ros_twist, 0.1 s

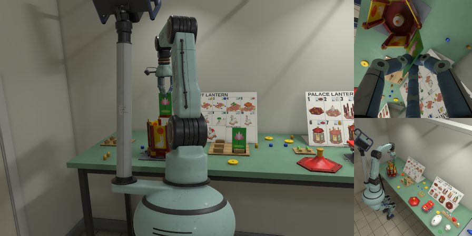R 402 201 1096, -1 0 -100, 100 2 -1, 0, tips 0 -10 146, 6 4 146, -5 4 146. Base. Camera -925 -195 1274, 95 24 -21, 24 -97 -4

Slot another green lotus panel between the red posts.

twist: {linear: {x: 0.000, y: 0.000, z: -0.021}, angular: {x: 0.00, y: 0.00, z: 0.00}}
gripper: {position: 0.005}
thumb: {thumb_x: 0.000, thumb_y: 0.000, thumb_z: 0.000}
index: {index_x: 0.000, index_y: 0.000, index_z: 0.000}
middle: {middle_x: 0.000, middle_y: 0.000, middle_z: 0.000}
cmd_vel: {linear: {x: 0.000, y: 0.000}, angular: {z: 0.00}}
